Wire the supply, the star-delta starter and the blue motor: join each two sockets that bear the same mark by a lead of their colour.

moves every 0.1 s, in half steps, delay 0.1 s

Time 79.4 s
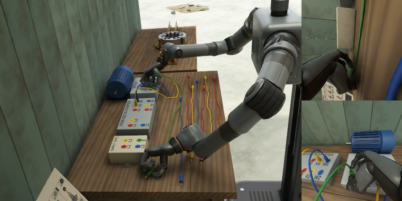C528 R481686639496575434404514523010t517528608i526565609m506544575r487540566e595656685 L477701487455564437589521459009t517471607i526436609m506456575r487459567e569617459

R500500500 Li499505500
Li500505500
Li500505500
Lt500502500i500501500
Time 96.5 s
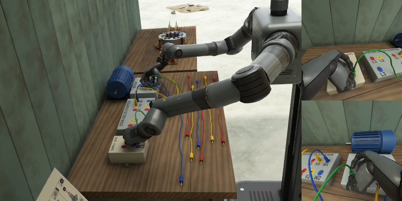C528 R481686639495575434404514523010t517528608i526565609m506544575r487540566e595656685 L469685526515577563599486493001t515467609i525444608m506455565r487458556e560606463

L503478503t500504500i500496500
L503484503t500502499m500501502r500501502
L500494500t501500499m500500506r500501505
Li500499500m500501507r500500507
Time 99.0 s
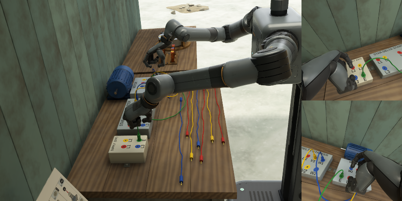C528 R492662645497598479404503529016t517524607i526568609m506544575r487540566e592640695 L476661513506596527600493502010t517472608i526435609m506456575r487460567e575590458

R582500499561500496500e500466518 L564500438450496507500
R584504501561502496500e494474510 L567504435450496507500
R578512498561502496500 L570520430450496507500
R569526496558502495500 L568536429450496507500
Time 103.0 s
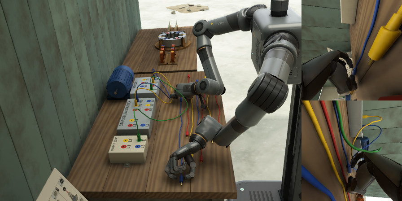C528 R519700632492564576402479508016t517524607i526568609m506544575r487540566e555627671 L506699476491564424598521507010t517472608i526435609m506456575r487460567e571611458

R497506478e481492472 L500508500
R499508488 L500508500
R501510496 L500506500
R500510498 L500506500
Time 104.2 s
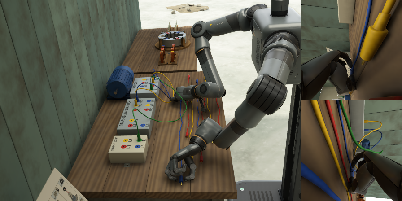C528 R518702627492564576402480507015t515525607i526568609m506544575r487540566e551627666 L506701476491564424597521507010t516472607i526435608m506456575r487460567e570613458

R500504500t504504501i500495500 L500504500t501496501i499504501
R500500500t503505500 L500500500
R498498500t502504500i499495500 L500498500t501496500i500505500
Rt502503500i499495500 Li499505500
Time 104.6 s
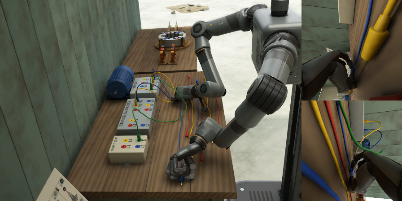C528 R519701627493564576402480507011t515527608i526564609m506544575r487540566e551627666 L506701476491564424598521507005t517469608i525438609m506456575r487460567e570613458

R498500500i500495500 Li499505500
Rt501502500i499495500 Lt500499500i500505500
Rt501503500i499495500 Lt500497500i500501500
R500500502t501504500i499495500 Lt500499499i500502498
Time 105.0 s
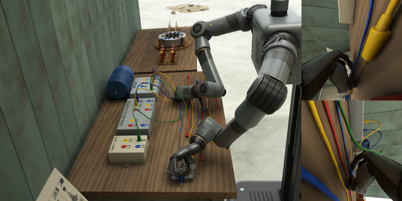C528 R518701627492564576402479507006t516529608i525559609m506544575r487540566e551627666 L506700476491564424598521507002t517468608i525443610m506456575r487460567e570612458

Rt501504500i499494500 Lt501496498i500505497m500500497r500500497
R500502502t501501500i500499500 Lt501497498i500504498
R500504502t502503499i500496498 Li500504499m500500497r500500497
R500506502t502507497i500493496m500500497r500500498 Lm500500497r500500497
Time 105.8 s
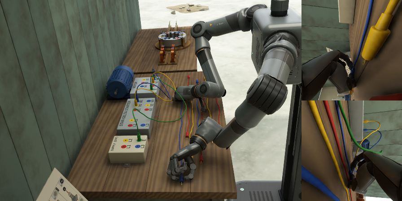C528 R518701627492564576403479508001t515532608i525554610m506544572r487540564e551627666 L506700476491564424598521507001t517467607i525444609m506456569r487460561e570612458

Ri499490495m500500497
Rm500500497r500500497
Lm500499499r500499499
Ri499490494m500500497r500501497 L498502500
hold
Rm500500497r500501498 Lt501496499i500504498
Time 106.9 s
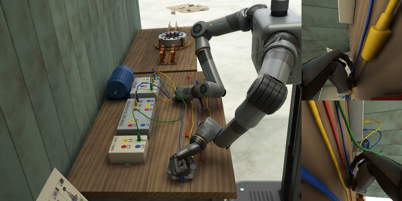C528 R518701627492564576403479508001t515532608i525554610m506544564r487542557e551627666 L506701476491564424598521507001t517467607i525444609m506455565r486457558e570612458

R518486498t506526484i498477481e476454477 L512484499t504480490i499518487m500500499r500500499
R534486494t506525485i498477482m500500499e471446464 L526488496t504485493i499515490m500500498r500499498
R548486493t507522488i499480485r500500499e471442453 L537488493t504490495i499511492
R556486493t507519490i499482487e471438447 L541486492i499511493r500500499
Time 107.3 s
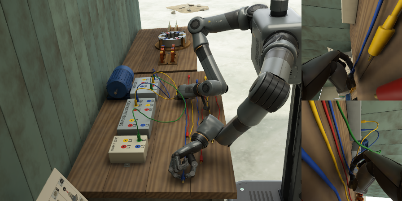C528 R522699627492564576403479507000t513533608i525554610m506545564r486543557e547619661 L509698476491564424598521507000t515466607i525443609m506455564r486457557e572610457

R556486493t507521488i499480485e476446440 L542486494
R554484496t507524486i498478483e483458444 L540484497
R544486496t507526484i498476480e488468458 L532486497
R531492499e492480473 L522492499500500500500
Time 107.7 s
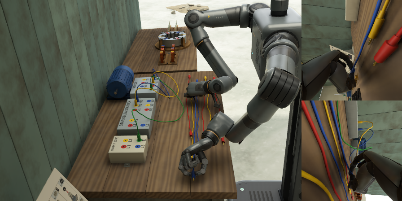C528 R534695626492564576403479507000t514532609i524554611m506545563r486543556e542607649 L518694474491564424598521507001t516466607i525444609m506455563r486457556e578606455

R515496501t507524486i498478482e497490488 L510496500
Rt507520489i499482486m500500499r500501499
R500500500t506515493i499486490
hold
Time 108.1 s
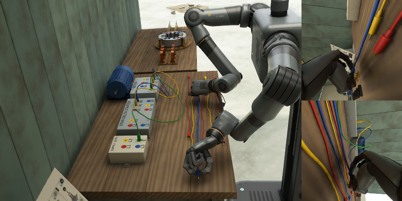C528 R538694625492564576403479508000t513533609i524554611m506545563r486543556e541604646 L521693474491564424598521506001t516466607i525443609m506455563r486457556e580604454

hold
hold
hold
hold
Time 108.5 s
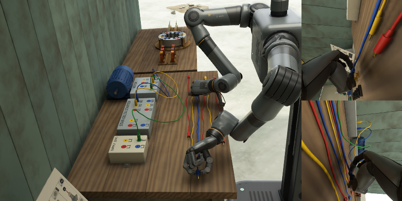C528 R538694625492564577403479508000t514532609i524554611m506545562r486543555e541604646 L521693474491564424598521506001t516466607i525443609m506455563r486457556e580604454

hold
hold
hold
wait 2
Le509506496
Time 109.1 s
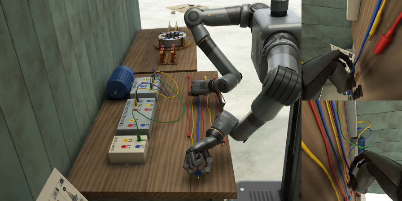C528 R538694625492564576403479508000t514532609i524554611m506545562r486543555e541604646 L521693474491564424598521506001t516466607i525443609m506455563r486457556e580605454

Le521514491
Le521518493
Le519516494
Le519516494
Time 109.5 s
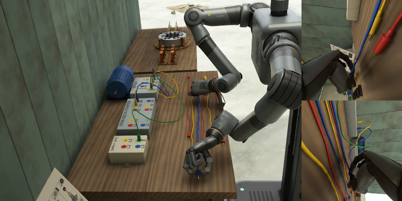C528 R538694625492564576403479508000t514532609i524554611m506545562r486543555e541604646 L521693474491564424598521507001t516466607i525443609m506455563r486457556e584608453

Re499500502 Le523518495
Rt505515493i499486491m500500501r500499501e499500502 Le523520495
L500500502e522522497
Le526526496
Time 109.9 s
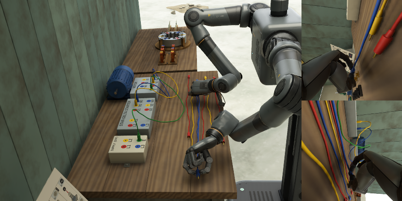C528 R538694625492564576403479508000t514532609i524554611m506545563r486543556e541604646 L521693474491564424598521507001t516466607i525443609m506455563r486457556e587611452

Le530526495
L500502500500502500500e532528497
Le534530498
Le537534500
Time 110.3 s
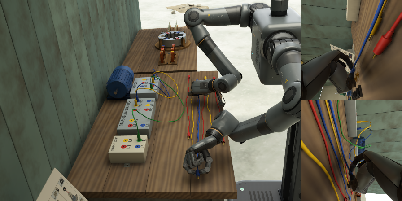C528 R538694625492564576403479508000t514532609i524554611m506545563r486543556e541604646 L521693474491564424598521506001t516466607i525443609m506455563r486457556e593617451

R500500500 Le540540503
L500500502e545550508
Le552554511
Le553556516
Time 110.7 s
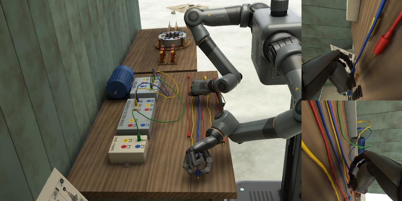C528 R538694625492564576403479508000t514532609i524554611m506545563r486543556e541604646 L521693474491564424598521506001t516466607i525444609m506455563r486457556e603626452

Le554560522
Lt503490496m500500501r500500501e554562530
Le556564536
Li499512492e553564543
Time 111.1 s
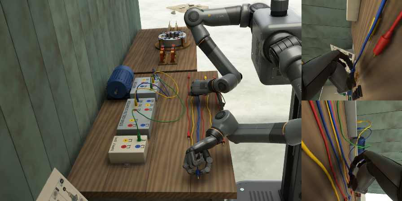C528 R538694625492564576403479508000t514532609i524554611m506545563r486543556e541604646 L521693474491564424598521507001t517466607i525444609m506455563r486457556e615639457

R500498500 L500498502e545554543
R500494500498500500500e499486494 L500490500502500500500e526526525
R500488500494500501500e499470494 L498480500506500501500
R495478497486500501500e503452503 L496466501515500501500
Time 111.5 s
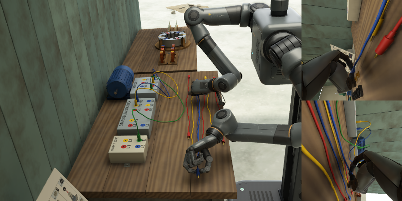C528 R538693625492565576403479508000t514532609i524553611m506545563r486543556e541603645 L521692474492565425598521507001t517467608i525444609m506455564r486457557e624649464

R490468492477502499500e510446526 L493448504522500499500
R484458483471504499500e517444547 L486430509528502498500t503489495
R474450475465504500500e525442554 L477414516534502496500t504486493i499514490
R463446465464502502500 L470408519536500496500t504484492i499516489
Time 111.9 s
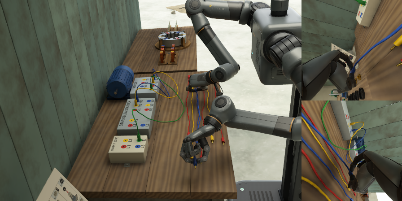C528 R535686622493578562403481514000t514532609i524553611m506545563r486543556e543592650 L519680476492578438598518510001t517467608i525444609m506455564r486457557e625646463

R455446455464502502500 L463410525536500498500t504482490i499518486
R444448443463504500500e525478547 L454416531536500498500t504479489i498520485
R435452433463504500500i499486490 L447424537536500498500t504481490i499518486m500500499r500500499
R427464427463502500500t506518491i499484488 L440440543536500496500t503486493i499514490m500499498
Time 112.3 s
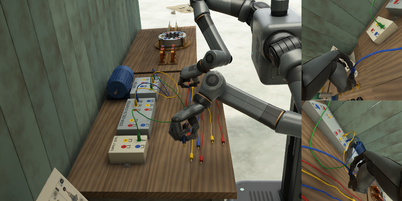C528 R524675610494592538403485521000t514532609i524553611m506545563r486543556e549583661 L510661483494592462598512513001t517467608i525444609m506455564r486457557e614649462

R421474418463502500500t506520489i499482486 L435458546538500495500t503490495i499511492
R416484413463502500500t507523487i499480484e488514482 L431474549538500497500m500499500e412502512
R415492409461502501500t507525485i498478482e483520473 L431486549536500498500t503488494i499513491m500500501e427496511
R415496409462502503500t508527483i498476479e481530470 L431494549536500498500t503485493i499515490m500501501e433502520
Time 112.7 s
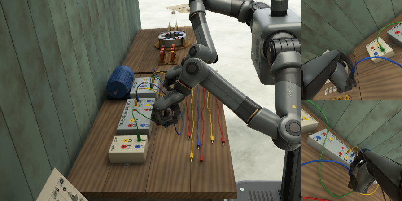C528 R507670591494599512404491526000t513532609i524553611m506545563r486543556e548585661 L496653494497599490599505516001t517467608i525444609m506454562r486457556e592651464

R418500410462504503500e478540468 L431500549536500498500t504483491i499517488
R421502416461504501500e480544468 L435502548537502500500t504480489i499519486r500500501
R425504423461502501500e485540471 L439504545539502499500t505478488i499521484
R435506431462502503500 L445506537538500497500t505477486i499522482
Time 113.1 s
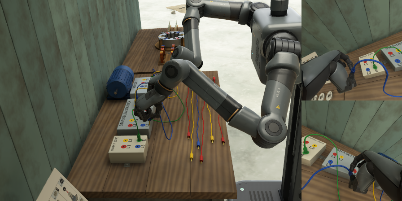C528 R488670571494598483405499531000t513533609i524553611m506545563r486543556e544592654 L481652506499598517599498515001t517467608i525444609m506455563r486457556e578652470

R443506441462504503500 L454512531536500498500
R454510453462504503500 L463524525537500500500
R465516463464504502500 L470540519537500500500i498521483
R473522473464504502500 L478556513534500498500t505479488i499520484
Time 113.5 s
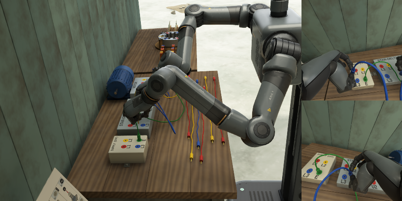C528 R476671558492590457406507532000t513533609i524553611m506545563r486543556e542602650 L471656514502589545599491513001t517467608i525444609m506455563r486457557e571657477

R481526480466502502500e505550511 L485566508530500497500t504484491i499516488r500500499
R489530490473502500500 L493572504524500498500t504488494i499513491m500499499
R497526497484502500500 L496572501516498500500
R502522500492500500500t508526485i498477481 L500562500508498500500t503489495i499512492
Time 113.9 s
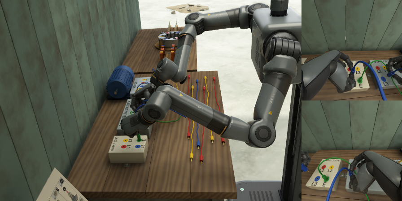C528 R472676553490578438406513532000t512533609i524553611m506545563r486543556e543612652 L468670516504578563599487510001t517467608i525444609m506455562r486457556e574663483

R500514500496500501500t508522488i499480485m500500499r500501499 L502544500t503486493i499514490m500501501
R500510500t507517491i499484489m500501498 L502530500t503488495i499512492
R502506500t507515493i499485490m500500499 L500516502t503489495i499511492
L500506500
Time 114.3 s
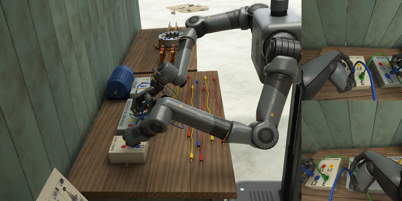C528 R472678553490576436406514531000t512533609i524554611m506546562r486543555e543616653 L468679516504576565599487510001t517467608i525444609m506455563r486457556e577666485

Rt506516492m500500501r500500501
hold
hold
hold
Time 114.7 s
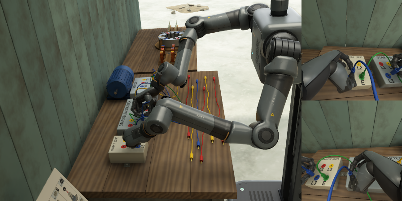C528 R472679553490576436406514532000t513533609i524553611m506545563r486543556e543616653 L468680516504576564599487510001t517467608i525444609m506455563r486457556e578666485

hold
hold
L502498500
hold
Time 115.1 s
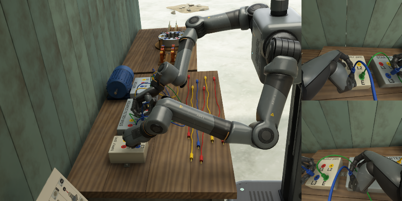C528 R472679553490576436406514532000t513533609i524553611m506546563r486544556e543616652 L468680516504576564599487510001t517467608i525444609m506455563r486457556e578666485

L500498500
hold
hold
hold
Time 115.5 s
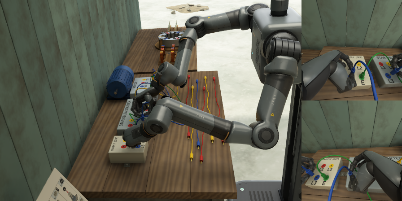C528 R472679553490576436406514532000t513533609i524553611m506546563r486544556e543616653 L468680516504576564599487510001t517467608i525444609m506455563r486457556e578666485

R500500502
R497504505497500497500 L500506500504500501500
R496508507492500494500 L500512498508500500500
R496508507492500494500 L499514496508500500500
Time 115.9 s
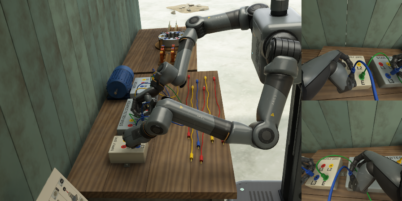C528 R472679554491575435406516531000t513533609i524553611m506546563r486543556e543617653 L468680516504575566599487510001t517467608i525444609m506455563r486457556e578666485

R497506505495500495500 L498508499504500501500
R499506502 L500506500
R500508500 L500508500
R502508500 L500510500
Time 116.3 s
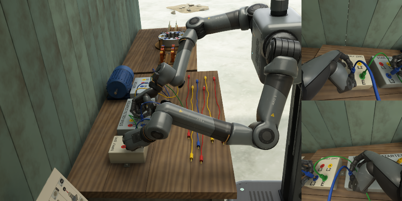C528 R471681554493573432407520531000t513533609i524553611m506546563r486543556e544618654 L468682516503573568599487509001t517467608i525444609m506455563r486457556e578667486

R500508500 L500508500
hold
R500502500
hold
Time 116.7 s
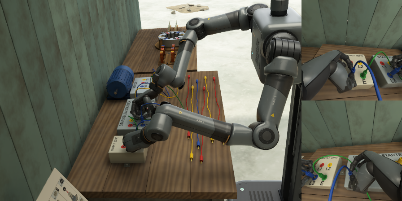C528 R471682554493573432407520531000t513533609i524553611m506546563r486544556e544619653 L468684515503573568599487509001t517467608i525444609m506455563r486457556e578667486

hold
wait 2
R500498502
hold
hold
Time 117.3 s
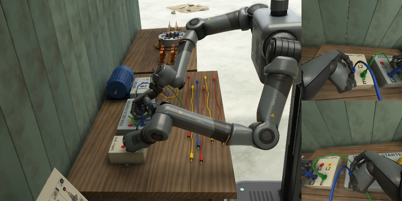C528 R471682554493574433407520531000t513533609i524553611m506546563r486544556e544619653 L468684515503573568599487509001t517467608i525444609m506455563r486457556e578667486

hold
hold
R500502500 L502504500
R500506500 L502508500
R500512502 L500510500
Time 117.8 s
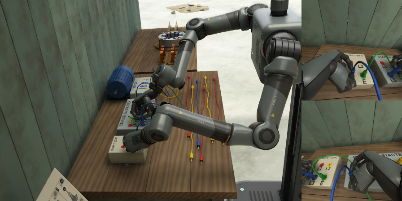C528 R471682554493573432407520531000t513533609i524553611m506546563r486544556e544619653 L468684515503573568599487509001t517467608i525444609m506455563r486457556e579667486

R500514502e500502498 L500510502t503487493i499513491r500500501
R500518500t506519491i499483488 L500512502t503484492i499515490
R500518498t506521489i498481486 L500512500t504482490i499517488
R501522498t507523487i499479484 L501508498t504480489i499519487
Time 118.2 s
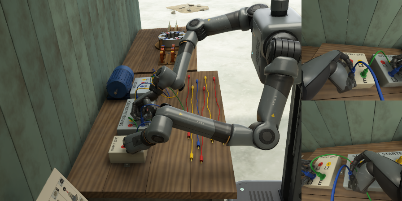C528 R471685555493573432407519531001t514532609i524553611m506546563r486544556e544620653 L468686516503573568599487509001t517467608i525444609m506455563r486457557e579668487

R502526500t507526484i498478481 Lt504478487i498521485
Rt508528483i498476479 Lt505477486i499522483
R500518500t508529482i498475478
hold
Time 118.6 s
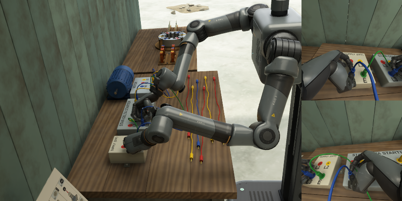C528 R471686554493573432407519530001t514532609i524553611m506546563r486544556e544622653 L468686516503573568599487509000t517466607i525443609m506455563r486457557e579668487

hold
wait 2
R500508500 L500504500t504481490i498519487
R500500500 L500500500t501492497i499508496
R500496500 L500490500498500499500t500501500i500499500
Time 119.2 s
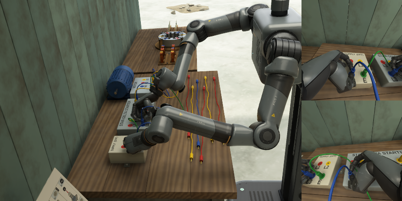C528 R471686554493573432407519531001t514532609i524553611m506546563r486544556e544621653 L468686516503573568599487509000t516466608i525443609m506455563r486457557e579668487

R500494500 L500480500496500499500t500502500
R500494502t507525485i498478482 L501472504494500499500i500498500
L501472504494500499500t500503500i500497500
Rt507526483i498476480 L500482502496500499500t500503500i500497500
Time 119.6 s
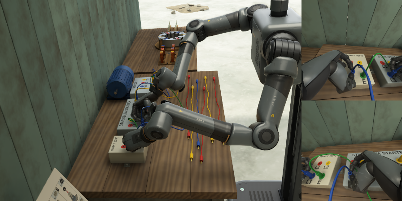C528 R471686555493574433407520531000t514533610i524553611m506546563r486543556e544621653 L468683516504575566599486510002t516468608i525442610m506455563r486457557e578667486

Rt508528481i498475477 Lt500501500i500497499m500501503r500501502
Lt501500500m500501507r500501505
Lt501499500m500501509r500501505
Lr500501505
